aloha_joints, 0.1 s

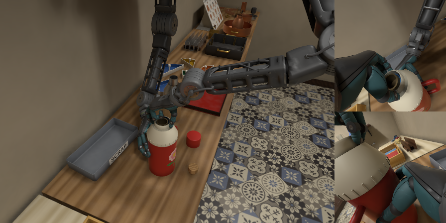R joints 2 -5 -23 42 124 -30 -71, 385 81 109, -3 88 -47, 100 3 1, 96, tips 15 -14 122, 21 103 125, 5 101 126, -12 97 122. L joints 39 50 -85 106 53 -32 -9, 382 101 251, 1 1 -100, -37 93 0, 51, tips 15 -13 125, 24 -80 125, 6 -79 125, -10 -43 55. Torso joints 721. Base. Camera 815 550 802, -55 -55 -63, -72 70 3
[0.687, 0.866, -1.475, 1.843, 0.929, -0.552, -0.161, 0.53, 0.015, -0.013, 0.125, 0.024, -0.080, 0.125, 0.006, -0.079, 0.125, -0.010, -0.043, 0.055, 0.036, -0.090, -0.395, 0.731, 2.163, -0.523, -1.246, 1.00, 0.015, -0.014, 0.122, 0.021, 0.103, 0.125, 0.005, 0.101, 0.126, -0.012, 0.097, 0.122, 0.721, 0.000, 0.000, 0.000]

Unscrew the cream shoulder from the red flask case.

[0.450, 0.846, -1.275, 1.922, 0.458, -0.662, 0.363, 0.37, 0.022, -0.064, 0.105, 0.021, -0.052, 0.118, 0.005, -0.054, 0.117, -0.010, -0.042, 0.056, 0.035, -0.093, -0.391, 0.731, 2.165, -0.520, -1.252, 0.89, 0.012, 0.032, 0.123, 0.021, 0.075, 0.129, 0.004, 0.078, 0.125, -0.012, 0.089, 0.123, 0.721, 0.000, 0.000, -0.001]
